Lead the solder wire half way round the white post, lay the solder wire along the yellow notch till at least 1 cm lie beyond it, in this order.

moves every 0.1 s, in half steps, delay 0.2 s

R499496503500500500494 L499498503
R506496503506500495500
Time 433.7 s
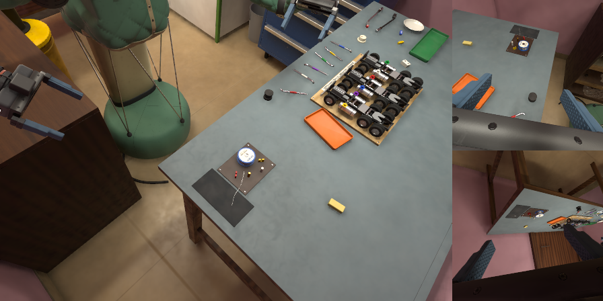C558 R422633347580560495506501600110e259605393 L566625430461560430418513556110e581676562

R515494503515500485488
R530494502529500474500
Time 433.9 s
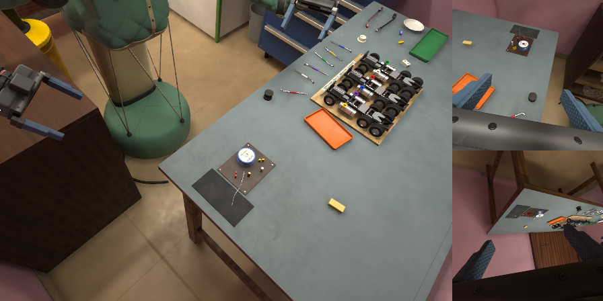C558 R422633347580559495506500600107e259605393 L565625430461560430418513556110e581676562

R545490499545500461500
R557490497556502455494
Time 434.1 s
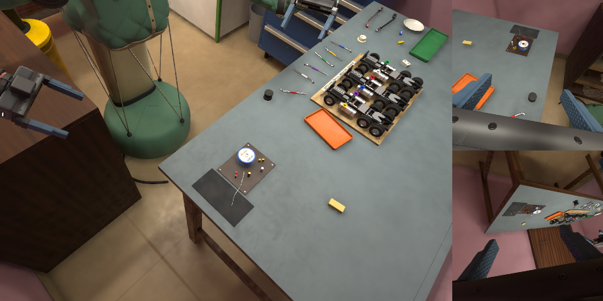C558 R425632347586551501505488599098e260607391 L565625430461560430418513556110e581676562

R569490493565502460500
R579488492574500464494
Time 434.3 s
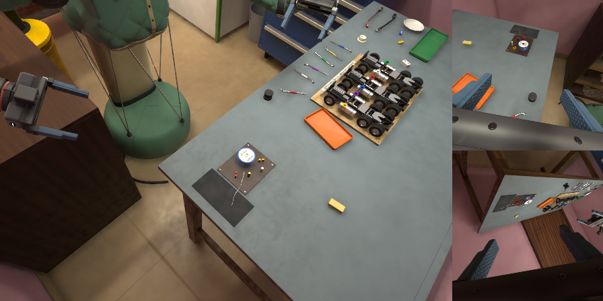C558 R429632347591540508503474597092e261609389 L565625430461560430418513556110e581676562

R587490489578498473500
R594492485583500482494
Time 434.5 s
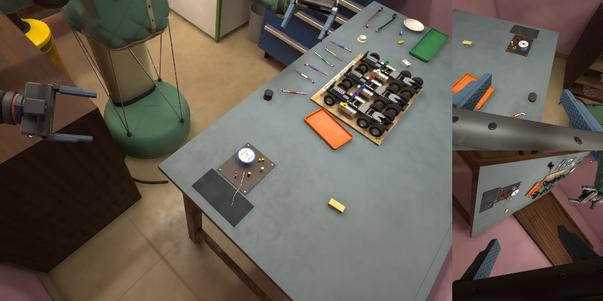C558 R439631345596520517497445584086e268617380 L565625430461560430418513556110e581676562

R598496485583502495500
R598500485584504506494
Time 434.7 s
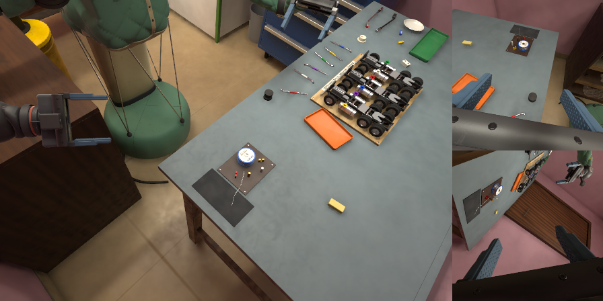C558 R449630343597507522492423564080e276624372 L565625430461560430418513556110e581676562

R593502483582506514500e588536436 L500496504
R591506484583506520494e588518440
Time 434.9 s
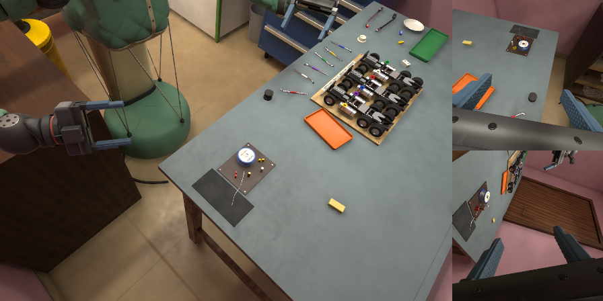C558 R459631341598502522494407537074e284631365 L565626430461560430419513556110e581676562

R588508483583508525500e586498444
R587516484582510527494e583480448
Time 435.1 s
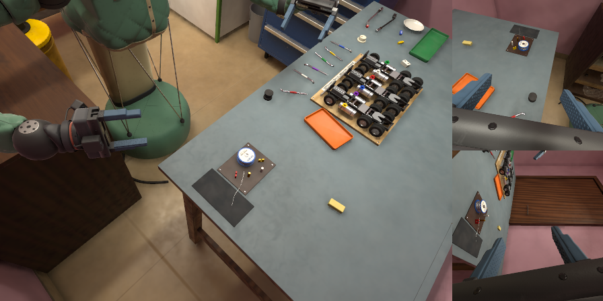C558 R469631339598502521501400508068e293632360 L565625430461560430418513556110e581676562

R579516483577512527500
R576516485576514526494
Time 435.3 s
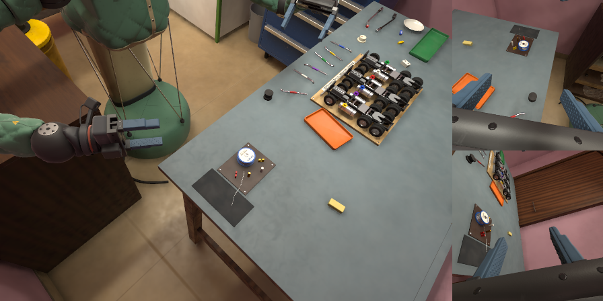C558 R478634337598506519510403478062e301631355 L566626430461560430418513556110e581677562

R570518484576518524500
R564520485572524521500
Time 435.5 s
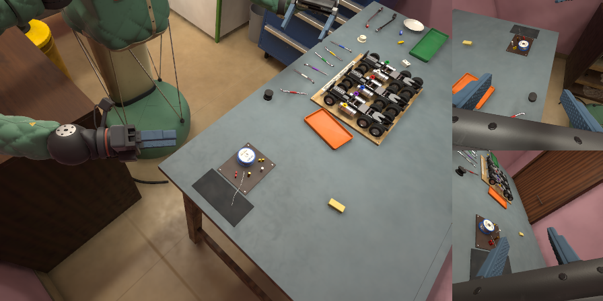C558 R484635336598509518515410458056e304629352 L566625430461560430418513556110e581677562

R557520484566528518494e563440474
R548518488557532513500e561434479
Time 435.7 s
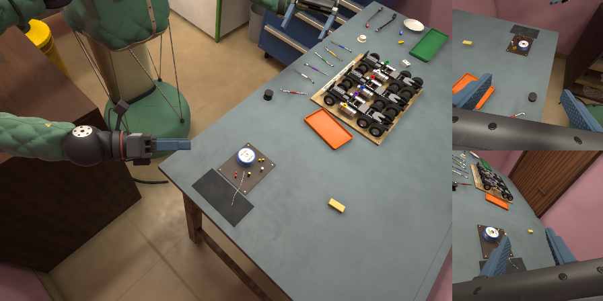C558 R492637334598512514518426435056e311624349 L566625430461560430418513556110e581676562

R540516490549534513500
R536518488548536511494
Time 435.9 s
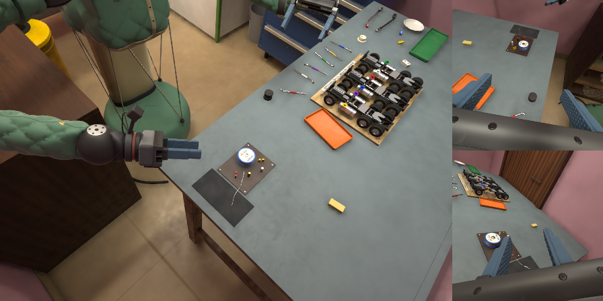C558 R497640332599515507515445418050e317617347 L566625430461560430418513556110e581676562

R539518484551546512500
R539528484554554513494e590404491
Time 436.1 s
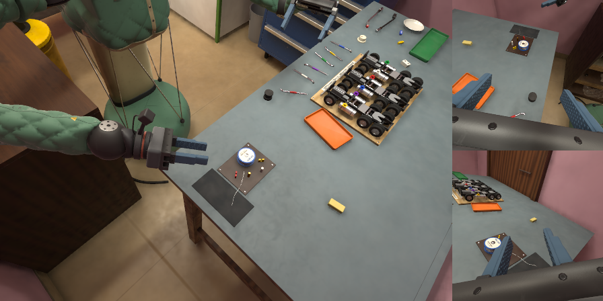C558 R502642330598520496503464407044e325605345 L566625430461560430418513556110e581676562

R538530482556562516500
R534538482558568520500 L499498503
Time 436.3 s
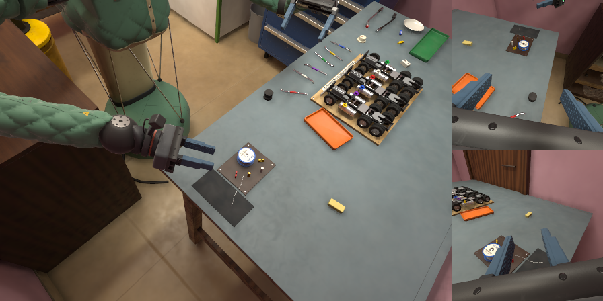C558 R507645328595526482486483402038e333595344 L566625430461560430418513556110e581676562

R530534484555572523500
R528538488553574524500
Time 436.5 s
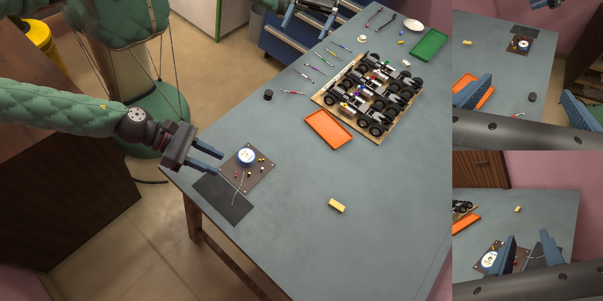C558 R510648327589534470469498405038e338590344 L566625430461560430418513556110e581676562

R524538490553578524500e640450508
R520538492551578525500e622518491
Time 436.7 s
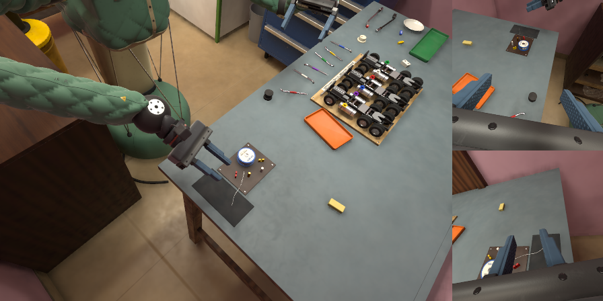C558 R513652324576548457445513418038e350579345 L566626430461560430419513556110e581676562

R519540497552578527500e618552484
R516540501550576526500
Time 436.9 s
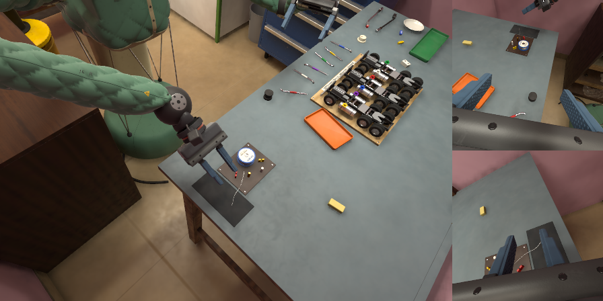C558 R515656323558563448423521440038e363572347 L566626430461560430419513556110e581676562

R516534505547576525500
R517530507545574526500
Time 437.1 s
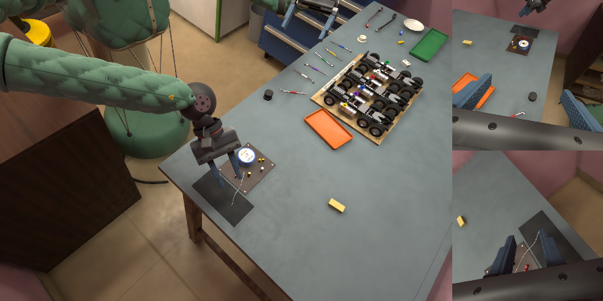C558 R517662322531580449405521475038e379578345 L566626430461560430418513556110e581676562

R513522507536558522500e606526513
R507514505524538515500
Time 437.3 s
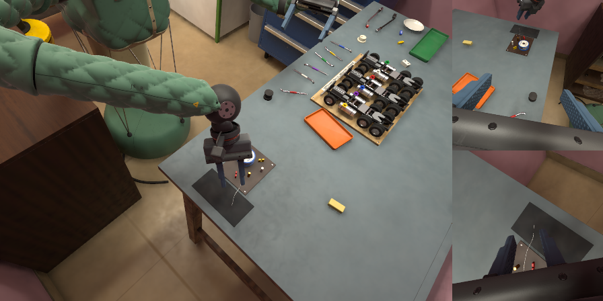C558 R519666323510590458401513505038e392579346 L566626430461560430418513556110e581676562

R501504502513520507500
hold
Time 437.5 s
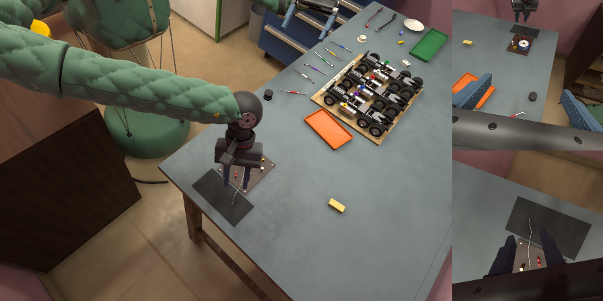C558 R520667323500593464402507518038e396580347 L566626430461560430418513556110e581676562

hold
hold
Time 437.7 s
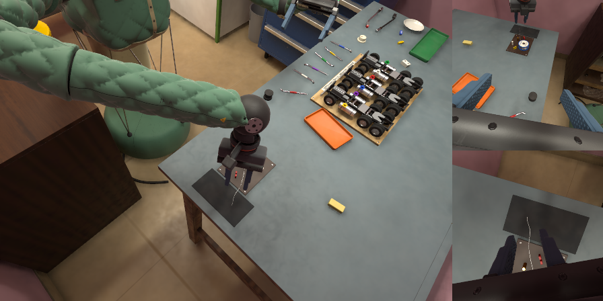C558 R521668323496595468403504524038e400581348 L566626430461560430418513556110e581676562

hold
hold
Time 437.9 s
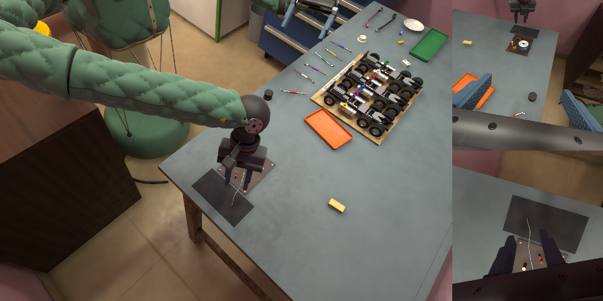C558 R521668323496595468403504524038e400581347 L566625430461560430418513556110e581676562

hold
R492496497
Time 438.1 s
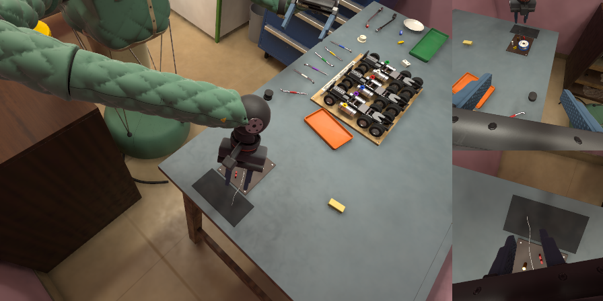C558 R521668323496595468403504523038e400581348 L566626430461560430418513556110e581676562

hold
hold
hold
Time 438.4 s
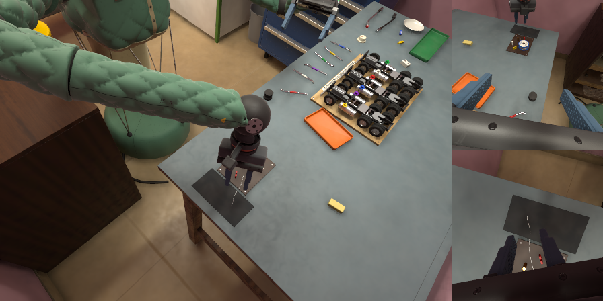C558 R520668323496595468403504523038e399581347 L566626430461560430418513556110e581676562

R497510495500500500471
R495526487
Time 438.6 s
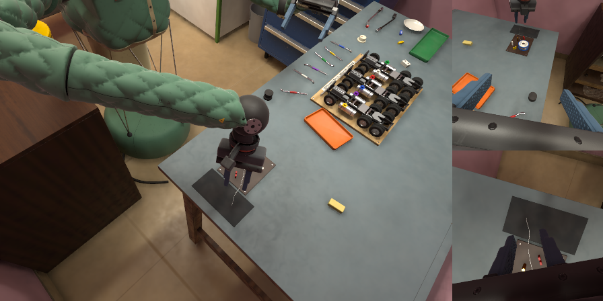C558 R520668323497595468403504523038e399581347 L566625430461560430418513556110e581676562

R492542480
R492548477e518534495
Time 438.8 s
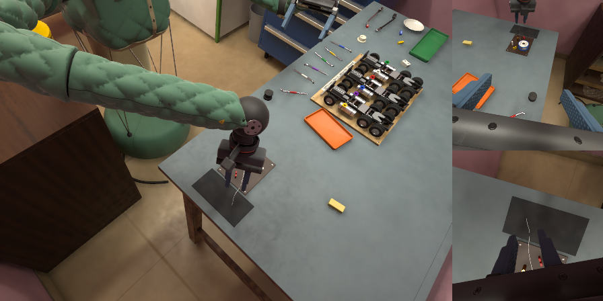C558 R520669322496595468403504523021e399581347 L566626430461560430418513556110e581676562

R493544479499502498500
R494538485
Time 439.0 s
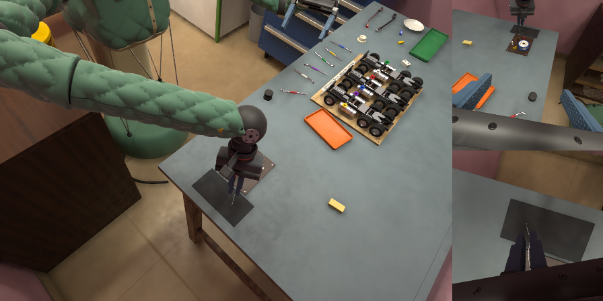C558 R519674320496595468403504524008e399584346 L566626430461560430418513556110e581676562

R494528489
R495518491
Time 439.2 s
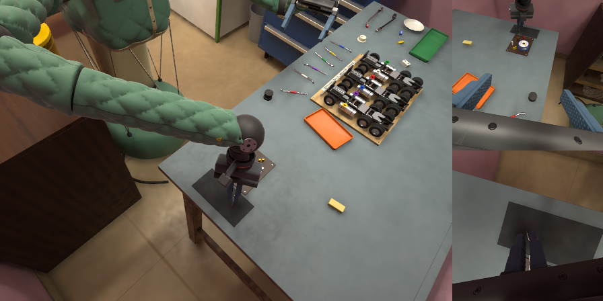C558 R519680317496595468403505524008e400587346 L566626430461560430418513556110e581676562

R497510495
R496508497
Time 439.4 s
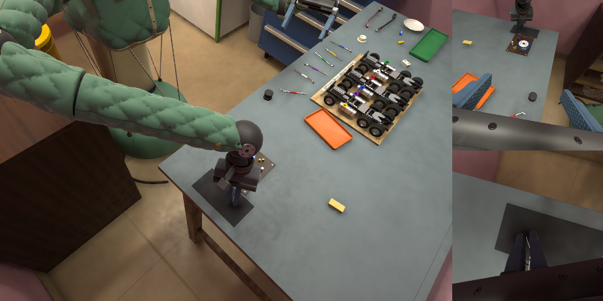C558 R519682317496594467403505524008e400588345 L566626430461560430418513556110e581676562

hold
hold
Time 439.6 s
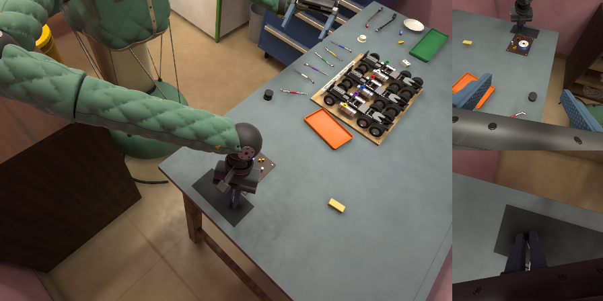C558 R519683316497594467403505524008e400589345 L566626430461560430418513556110e581676562

R497502499500500500497
hold
hold
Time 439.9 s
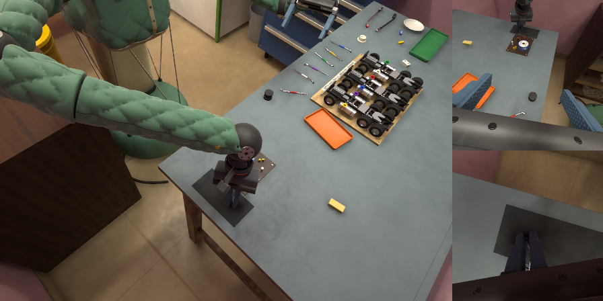C558 R519683316497594467403505524007e400590345 L566625430461560430418513556110e581676562

R498500501500500500497
hold
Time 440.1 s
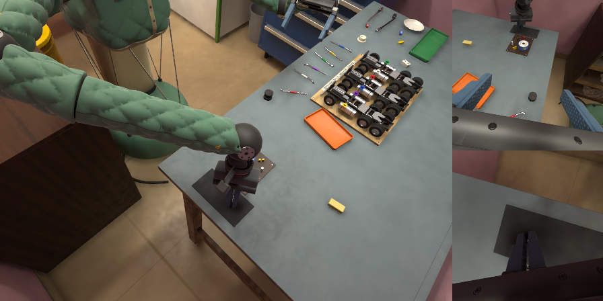C558 R519683316496594467403505524001e400590345 L566625430461560430418513556110e581676562

hold
R498494501
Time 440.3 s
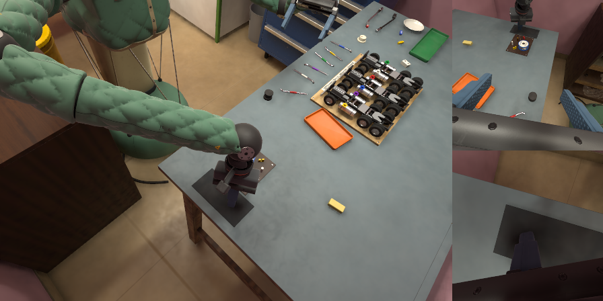C558 R519683316496594467403505524000e401590345 L566626430461560430418513556110e581676562

R497484499
R498468501502498495500e500498500
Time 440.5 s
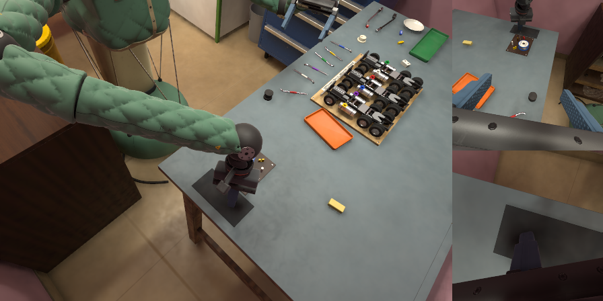C558 R519683316496594467403505524000e401590345 L566626430461560430418513556110e581676562

R497456504503494489500e486492498
R501448506503490485500
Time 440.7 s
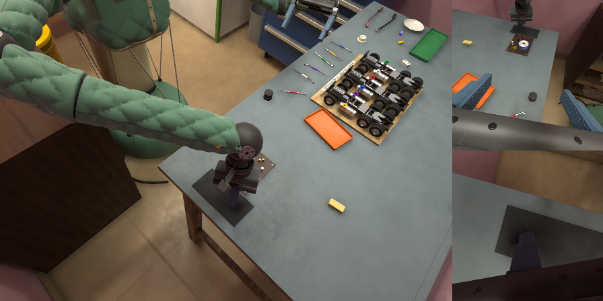C558 R519682316497595468403505524000e400589345 L566626430461560430418513556110e581676562

R509446509502488483500
R513452511504486487500
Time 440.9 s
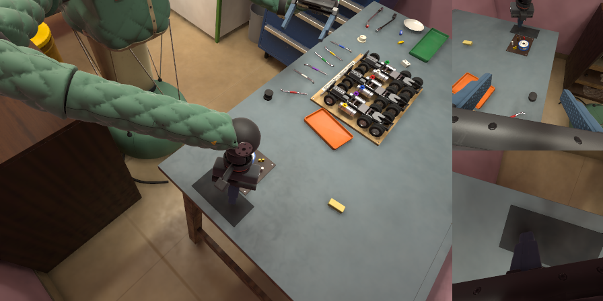C558 R519677316502595469403509522000e397587345 L566626430461560430418513556110e581676562

R512464510503486492500
R507478505500490496500
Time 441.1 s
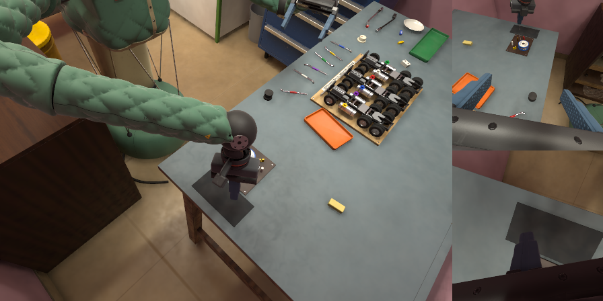C558 R520671318509595470403515517000e393586344 L566625430461560430418513556110e581676562

R504488503499496498500
hold
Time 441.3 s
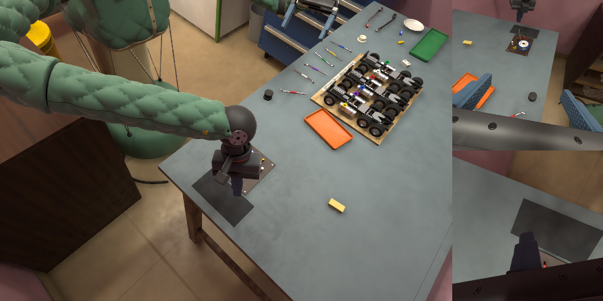C558 R522668318513595471402517512000e391586344 L566626430461560430418513556110e581676562

hold
hold
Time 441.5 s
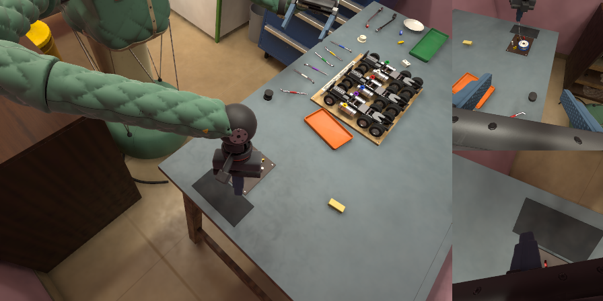C558 R522668318513595471402517512000e391586344 L566626430461560430418513556110e581676562

hold
hold
R499496503
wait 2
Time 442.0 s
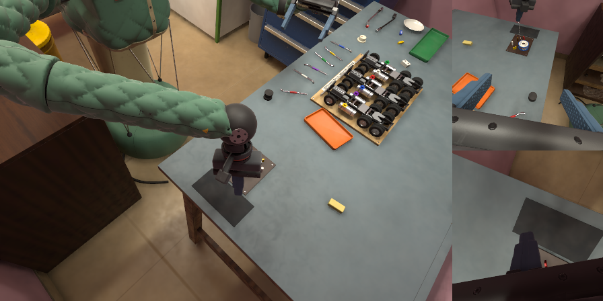C558 R522668318513595471402517512000e391585344 L566626430461560430418513556110e581676562

hold
R507496501500490500500e523508501
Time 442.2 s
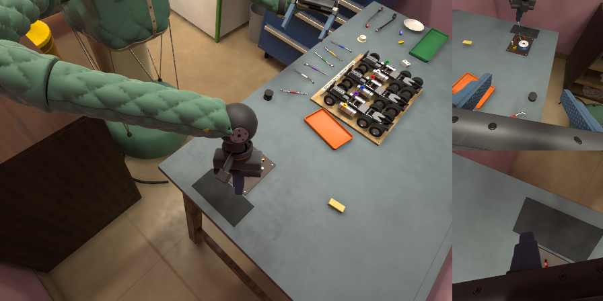C558 R522668319513595471402517512000e392585344 L566626430461560430418513556110e581676562

R522494502497476499500e528512501
R540490504495458496500e527520500
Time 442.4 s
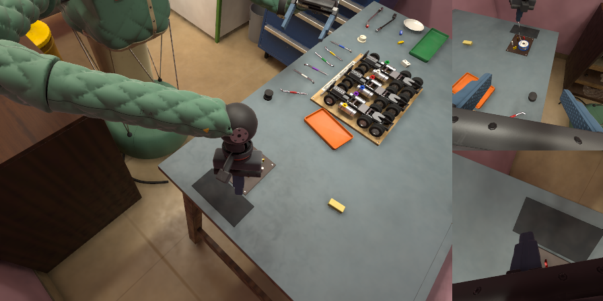C558 R523668319513595471402517511000e392585344 L566626430461560430418513556110e581676562

R553492506495446494500e526530498
R557494511492442497500e538530500
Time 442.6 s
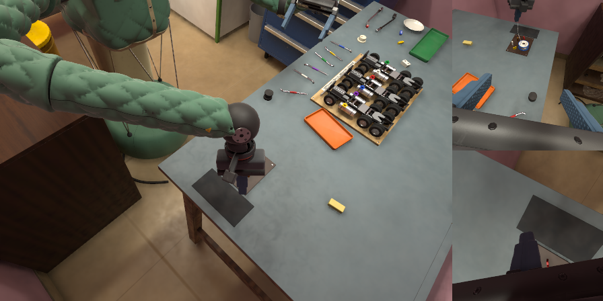C558 R526667319516594471401517500000e393585345 L566626430461560430418513556110e581676562

R558498515488442504500e552528504
R559504519486444507500e564524510
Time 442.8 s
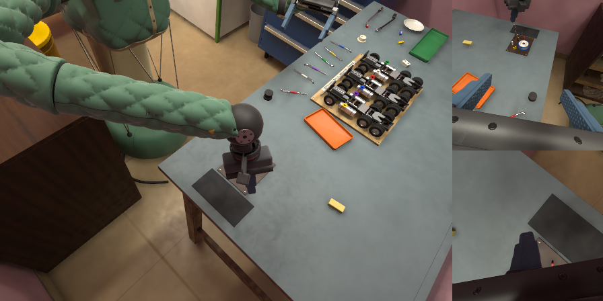C558 R532667320524593474404519479000e394587344 L566626430461560430418513556110e581676562

R559514521485446510500e569528511
R556530521487450509500e569536511
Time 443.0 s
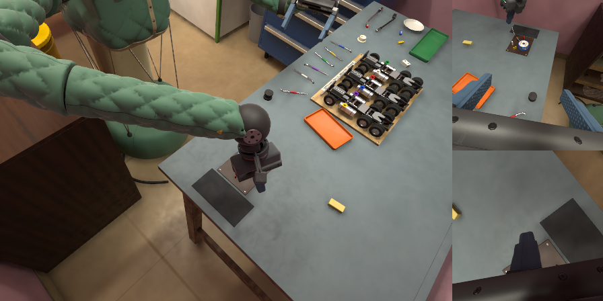C558 R539667321527593475410515459000e398589345 L566626430461560430418513556110e581676562

R550544519489456508500e565542511
R544554524488460506500e560544512
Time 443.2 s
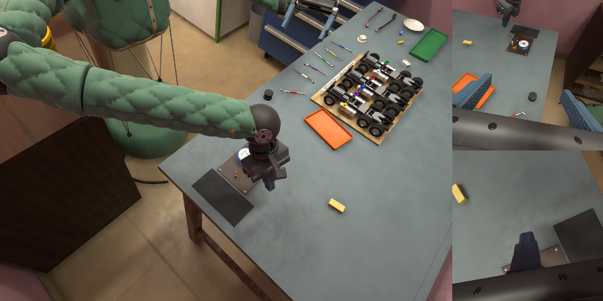C558 R547670324529593476422508438000e406591346 L566626430461560430418513556110e581676562

R542550532488458506500e558542512
R534534543487454509500e552532513
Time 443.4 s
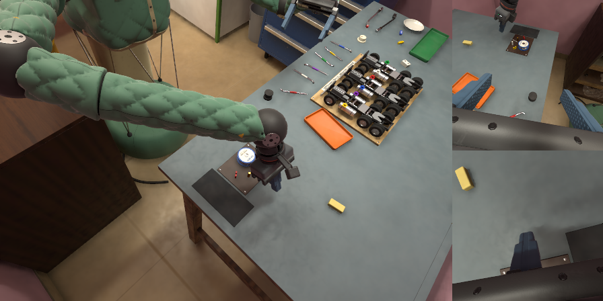C558 R551675325529593476430504429000e409593347 L566626430461560430418513556110e581676562

R532518553487450509500e548526514
R525506552483444511500e540518513
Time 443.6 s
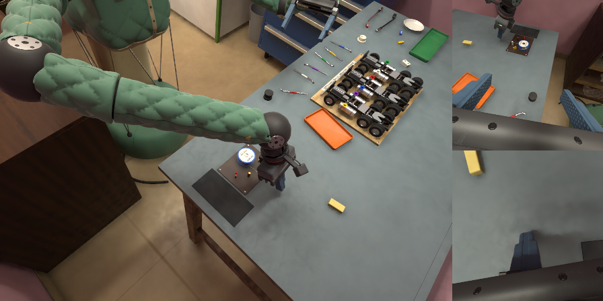C558 R555680329530592477441499419000e414596348 L566626430461560430418513556110e581676562

R513502547482440514500e532516510
R506498546482438514500e528508510
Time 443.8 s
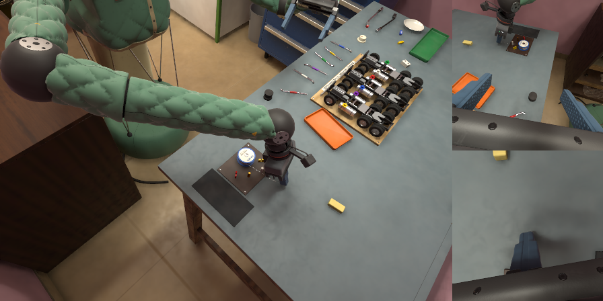C558 R558682335531592478458493410000e417597349 L566626430461560430418513556110e581676562

R501498545482438514500e523506509
R495498543481438515500e520504508
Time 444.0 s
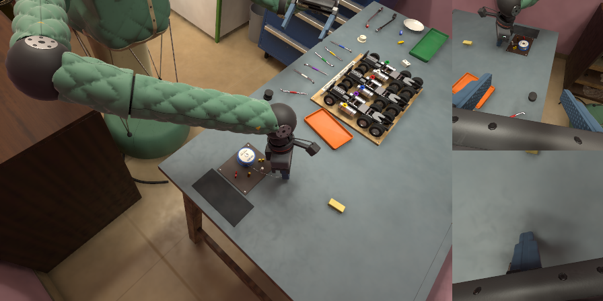C558 R560682341531593479485483403000e420597350 L566626430461560430418513556110e581676562

R490498541481440515500e514502506
R485498541480438513500
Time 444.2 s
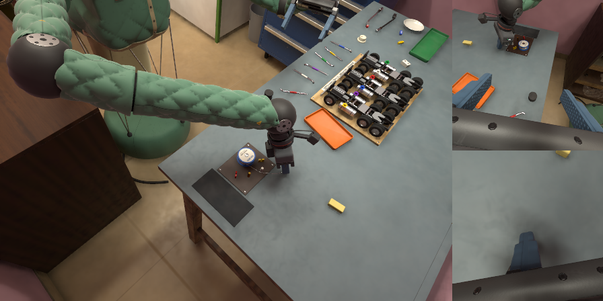C558 R560682344531593479503477403000e420596350 L566626430461560430418513556110e581676562

R482496539480438513500
R477498534481440515500
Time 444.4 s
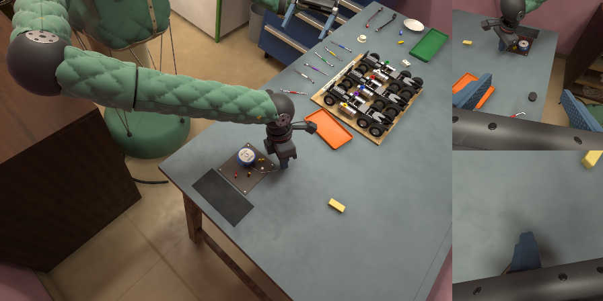C558 R559683350531593479531470410000e420594351 L566626430461560430418513556110e581676562

R476498533481440519500e507494505
R474494527483442524500e516490510
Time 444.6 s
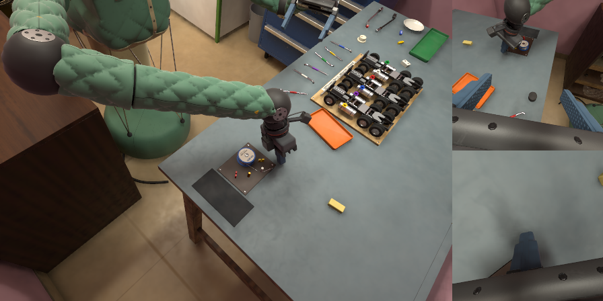C558 R557682352531593479547466419000e419594350 L566626430461560430418513556110e581676562

R470488525483442529500e522490511
R468484521485444532500e523490513
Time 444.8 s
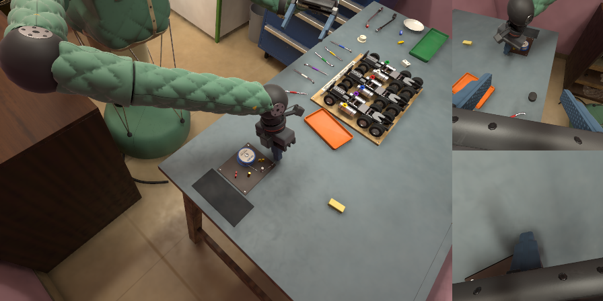C558 R555683356528594479566465433000e419593351 L566626430461560430418513556110e581676562

R466484518486446534500e525490514
R462484513488442533500e519492510
